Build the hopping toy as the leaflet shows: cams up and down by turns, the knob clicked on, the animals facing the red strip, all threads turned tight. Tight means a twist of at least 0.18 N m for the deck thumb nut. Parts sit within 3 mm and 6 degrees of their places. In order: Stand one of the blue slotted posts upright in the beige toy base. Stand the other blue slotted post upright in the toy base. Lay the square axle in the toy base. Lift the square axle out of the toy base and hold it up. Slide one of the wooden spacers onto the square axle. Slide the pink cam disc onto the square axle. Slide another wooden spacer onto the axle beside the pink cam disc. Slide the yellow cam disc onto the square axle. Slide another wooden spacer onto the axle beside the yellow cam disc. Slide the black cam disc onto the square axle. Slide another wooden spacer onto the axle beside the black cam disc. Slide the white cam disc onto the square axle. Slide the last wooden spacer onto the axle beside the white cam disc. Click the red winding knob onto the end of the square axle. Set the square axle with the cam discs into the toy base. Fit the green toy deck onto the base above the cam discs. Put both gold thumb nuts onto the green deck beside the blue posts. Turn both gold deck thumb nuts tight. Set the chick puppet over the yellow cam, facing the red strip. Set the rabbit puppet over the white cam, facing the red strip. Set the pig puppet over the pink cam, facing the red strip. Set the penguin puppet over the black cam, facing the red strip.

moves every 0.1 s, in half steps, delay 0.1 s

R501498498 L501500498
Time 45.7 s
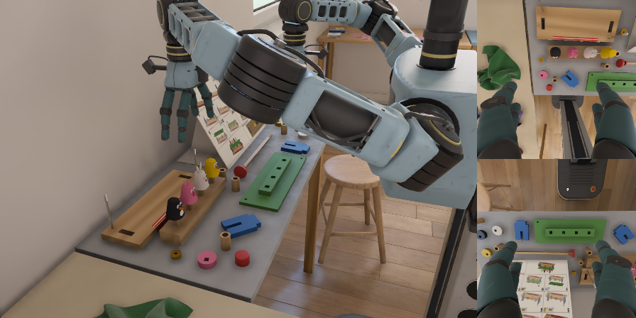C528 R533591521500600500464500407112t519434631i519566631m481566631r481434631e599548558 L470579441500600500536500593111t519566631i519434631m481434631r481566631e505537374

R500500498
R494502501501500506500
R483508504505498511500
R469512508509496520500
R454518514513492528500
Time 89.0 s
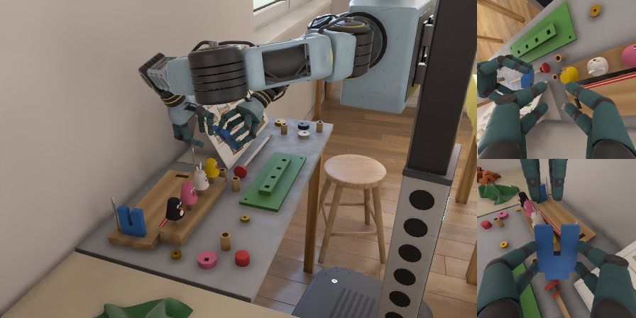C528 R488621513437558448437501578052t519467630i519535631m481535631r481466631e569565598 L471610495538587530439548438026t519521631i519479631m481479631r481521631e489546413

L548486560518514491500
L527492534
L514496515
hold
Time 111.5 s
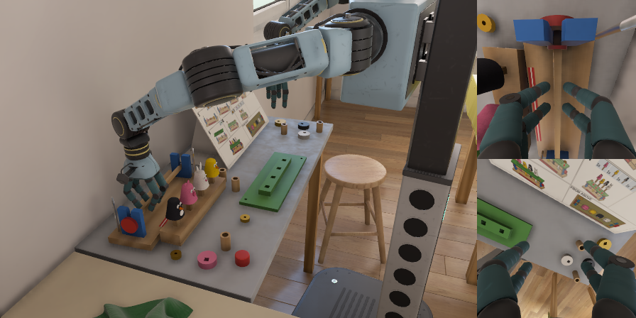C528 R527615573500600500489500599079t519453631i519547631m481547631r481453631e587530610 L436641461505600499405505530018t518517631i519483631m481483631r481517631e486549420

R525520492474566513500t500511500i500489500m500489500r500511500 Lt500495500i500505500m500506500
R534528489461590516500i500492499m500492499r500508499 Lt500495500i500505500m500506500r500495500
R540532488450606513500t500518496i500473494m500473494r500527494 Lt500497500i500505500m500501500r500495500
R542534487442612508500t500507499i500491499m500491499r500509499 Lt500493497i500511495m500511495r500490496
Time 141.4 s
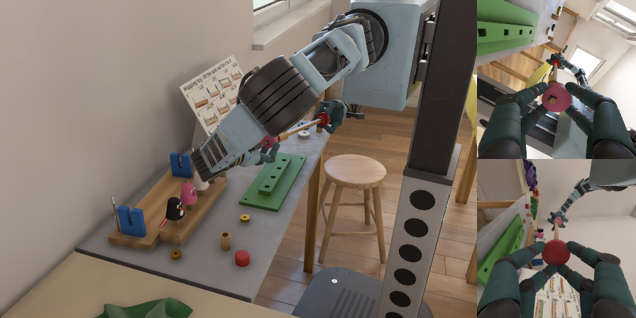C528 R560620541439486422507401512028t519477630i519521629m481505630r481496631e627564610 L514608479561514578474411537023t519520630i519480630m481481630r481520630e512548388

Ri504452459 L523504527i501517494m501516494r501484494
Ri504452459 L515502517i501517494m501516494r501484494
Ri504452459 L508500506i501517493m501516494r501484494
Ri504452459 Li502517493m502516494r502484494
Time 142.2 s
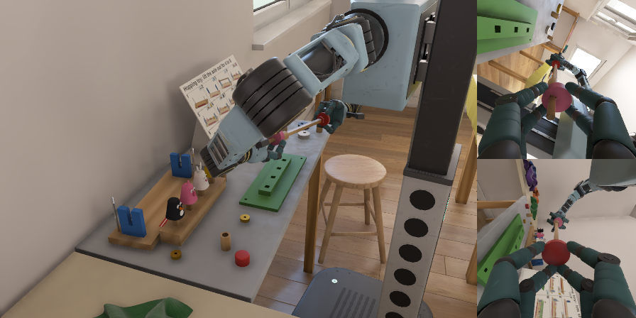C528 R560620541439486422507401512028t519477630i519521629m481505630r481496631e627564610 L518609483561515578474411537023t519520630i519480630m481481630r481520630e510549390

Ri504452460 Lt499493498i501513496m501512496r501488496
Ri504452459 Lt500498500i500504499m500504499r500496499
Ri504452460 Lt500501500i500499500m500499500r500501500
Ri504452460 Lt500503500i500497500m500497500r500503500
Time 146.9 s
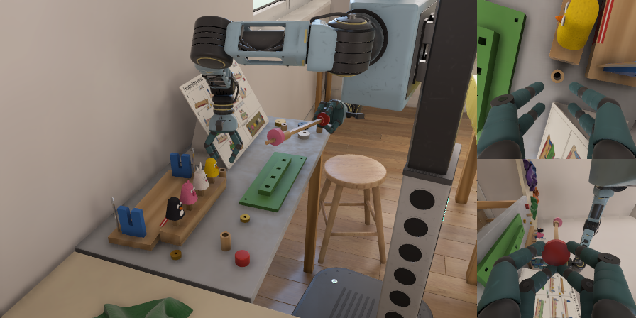C528 R560620542439486422507401512028t519477630i519521629m481505630r481496631e628564610 L482640517497598479401500511036t518526631i519474631m481474631r481526631e484544465

Ri504452460
Ri504452460
Ri504452460
Ri504452460
Ri504452460 L501504496
Ri504452460 L500516492
Ri504452460 L499532490
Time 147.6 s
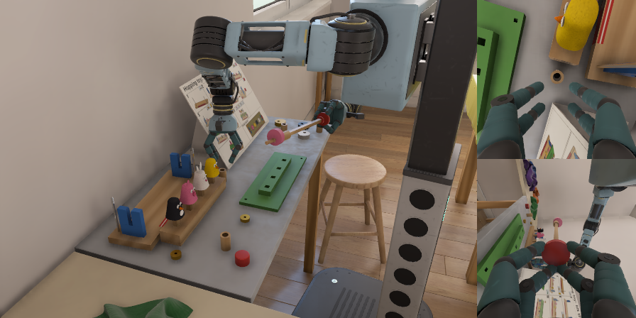C528 R560620542439486422507401512028t519477630i519521629m481505630r481496631e628564610 L482640517497598479401500511036t518526631i519474631m481474631r481526631e484544464

Ri504452460 L499544486
Ri505452460 L499548486
Ri505452460 L499542486
Ri505452460 L499532490t500490500i500510500m500505500r500494500
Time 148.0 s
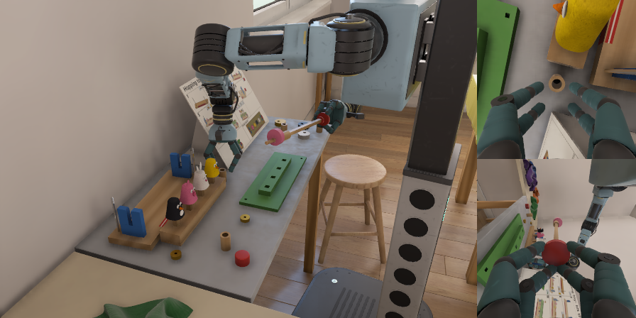C528 R560620542439486422507401512028t519477630i519521629m481505630r481496631e628564610 L482648515498598479401500511036t518526631i519474631m481474631r481526631e484548465

Ri505452460
Ri505452460 Lt500495500i500505500m500505500r500494500
Ri505452460 Lt500497500i500504500m500505500r500494500
Ri505452460 Lt501500500i500499500m500505500
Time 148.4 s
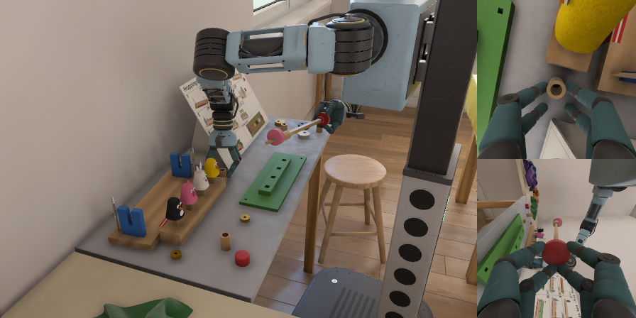C528 R560620542439486422507401512028t519477630i519521629m481505630r481496631e628564610 L482651514497598479401500511021t518518631i519481631m481479631r481520631e484550465

Ri505452460 Lt500499499i500502499m500501499r500498499
Ri505452460 Lt500496498i500507497m500505498r500494497
Ri505452460 Lt500494498i500510497m500506498r500493497
Ri505452460 L500494498i500508498
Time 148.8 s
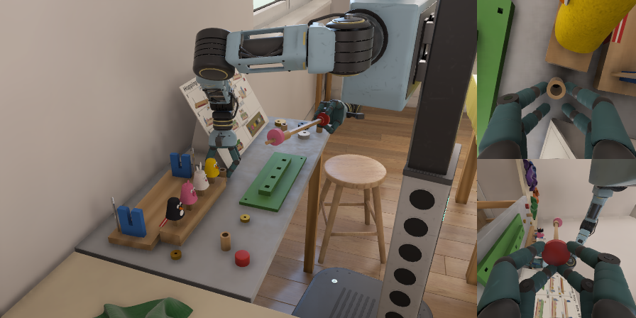C528 R560620542439486422507401512028t519477630i519521629m481505630r481496631e628564610 L481651514497598479401500511019t519517630i519482630m481484630r481515630e484550465

Ri505452460 L500482498
Ri505452460 L501464498
Ri505452460 L505442495i500508498
Ri505452460 L514424482512498489500
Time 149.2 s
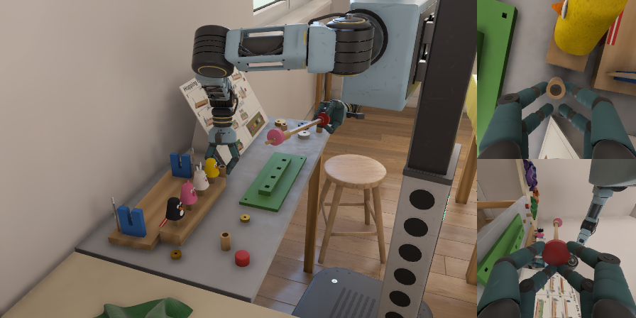C528 R560620542439486422507401512028t519477630i519521629m481505630r481496631e628564610 L481647514497598479401500511018t519516630i519482631m481488629r481511628e484549464

Rt499533484i505452460 L528410462531494467500
Ri505452460 L538404437549490448500
Ri505452460 L539404418559488440500
Ri505452460 L536408406562486437500
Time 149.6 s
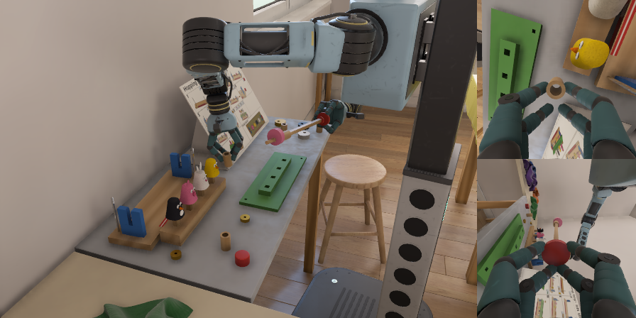C528 R560620542439486422507401512028t519477630i519521630m481505630r481496631e628564610 L487632508517599499402517509018t519517630i519482631m481488629r481510628e481541446

Ri505452460 L535414400564486434500
Ri505452460 L531420395564486434500
Ri505452460 L530424391564488434500
Ri505452460 L530428391562488435500
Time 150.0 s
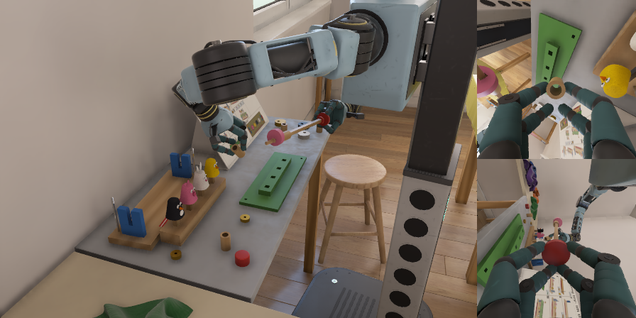C528 R560620541439486422507401512028t519477630i519521630m481505630r481496631e627564610 L494616491550579536414548514018t519517630i519482631m481488629r481510628e492545409

Ri505452460 L531432393562488435500
Ri505452460 L528442406554488445500
Ri505452460 L521456427543492458500
Ri505452460 L513472453528494472500
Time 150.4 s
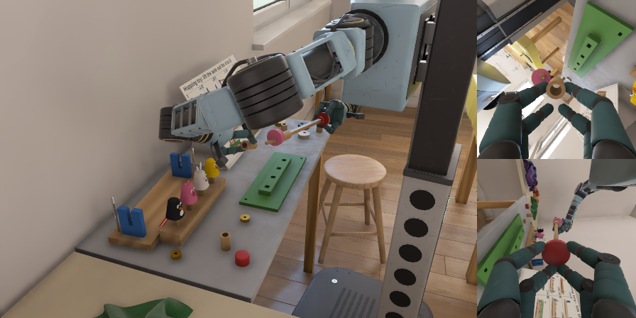C528 R560620541439486422507401512028t519477630i519521630m481505630r481496631e627564610 L499604475567540562433568529018t519517630i519482631m481488629r481510628e507547392

Ri505452460 L509486477
Ri505452460
Ri505452460
Ri505452460 Li501508497
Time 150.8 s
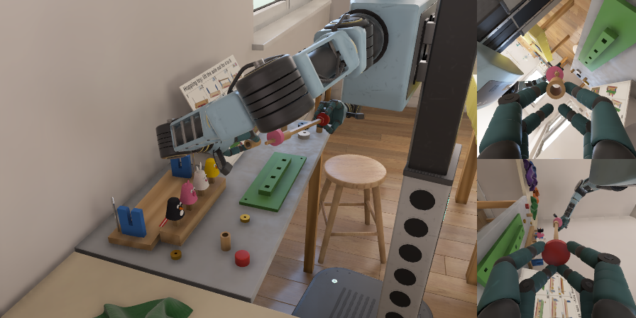C528 R560620542439486422507401512028t519477630i519521630m481505630r481496631e627564610 L500602471569528566438571534018t519517630i519482631m481488629r481510628e511547389

Ri505452460
Ri505452460
Ri505452460
Ri505452460
Ri505452460 Li501508497
Ri505452460 Li501508497
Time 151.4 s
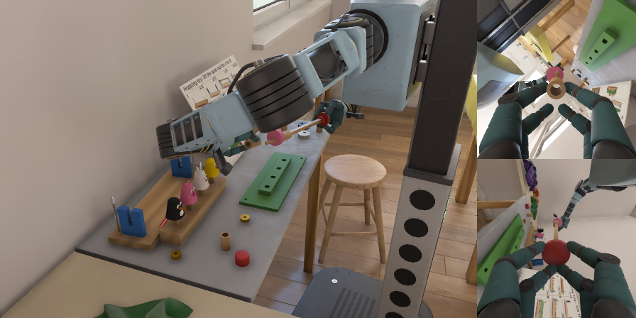C528 R560620541439486422507401512028t519477630i519521630m481505630r481496631e627564610 L500602470569528566439571534018t519517630i519482631m481488629r481510628e511547389

Ri505452460 Li501508497
Ri505452460 Li501508497
Ri505452460 Li501508497
Ri505452460 Li502508498
Ri505452460 Li502508498
Ri505452460 Li502508498
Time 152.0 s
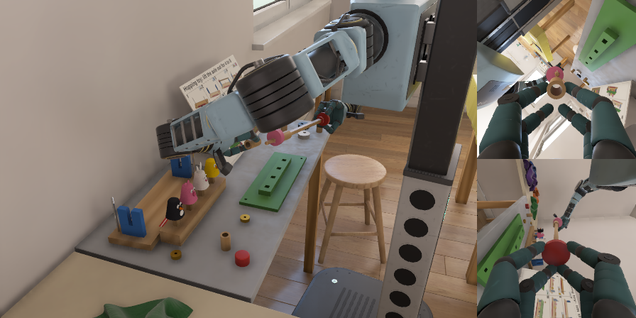C528 R560620541439486422507401512028t519477630i519521630m481505630r481496631e627564610 L500602470569528566439571534018t519517630i519482631m481488629r481510628e511547389

Ri505452460 L504500501i502508497
Ri505452460 Li502508497
Ri505452460 Li502508497
Ri505452460 Li502508497
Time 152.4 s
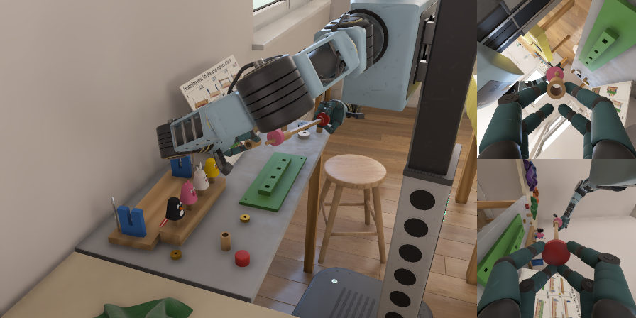C528 R560620541439486422507401512028t519477630i519521630m481505630r481496631e627564610 L501602471569528566438571534018t519517630i519482631m481488629r481510628e511547389

Ri505452460 Li502508497
Ri505452460 Li502508497
Ri505452460 L509504502502502500500i502508498
Ri505452460 L516510504i502508498
Ri505452460 L523516509501502498500i502508498
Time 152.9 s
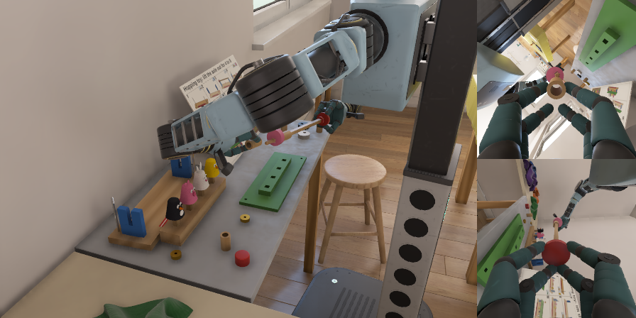C528 R560620541439486422507401512028t519477630i519521630m481505630r481496631e627564610 L501602471570528566439571535018t519517630i519482631m481488629r481510628e510547389

Ri505452460 L528518514t499496499i502508497
Ri505452460 L527514518i502508497
Ri505452460 L524508521i502508497
Ri505452460 L526506529i502508498
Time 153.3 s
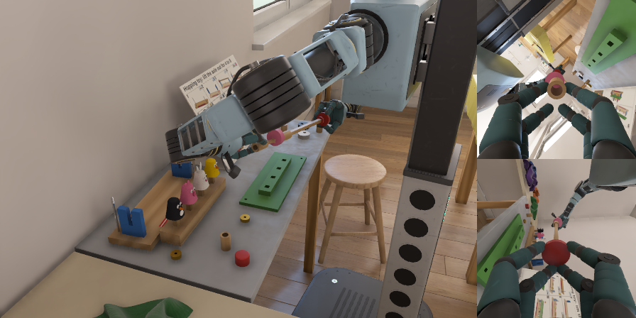C528 R560620541439486422507401512028t519477630i519521630m481505630r481496631e627564610 L505605473571527566440572536018t518517631i519483631m481488629r481510628e509548390

Ri505452460 L532506535i502508498
Ri505452460 L535506541i502508498
Ri505452460 L538506544i502508497
Ri505452460 L538506544i502508497
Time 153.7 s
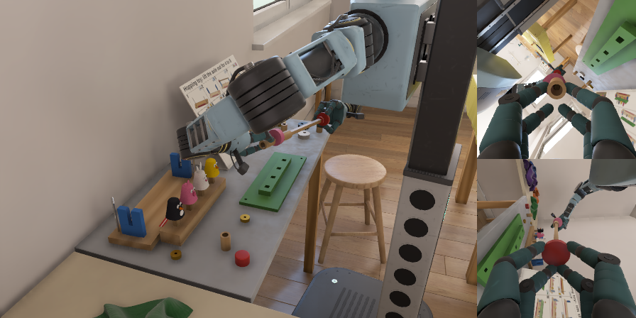C528 R560620541439486422507401512028t519477630i519521630m481505630r481496631e627564610 L511606480571527566440572536018t518517631i519483631m481488629r481510628e508548391

Ri505452460 L537506542i502508497
Ri505452460 L530506536i502507498
Ri505452460 L523504525i502507498e484500512
Ri505452460 L514502513i502507498
